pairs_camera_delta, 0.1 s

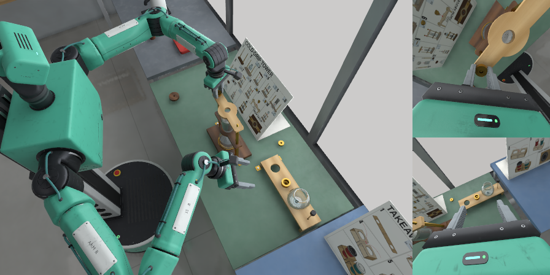R 140 123 916, 81 22 55, 11 86 -51, 74. L 51 -189 1155, 9 50 86, -62 71 -35, 26. Base. Camera 1215, -8 -49 -87

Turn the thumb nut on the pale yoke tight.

R: position x=+0 y=+0 z=+0 | L: position x=-1 y=+1 z=+0 rotation rx=+0.0 ry=-0.1 rz=-0.1 grip=+15 | base forward=+0 left=+0 turn_left=+0.0
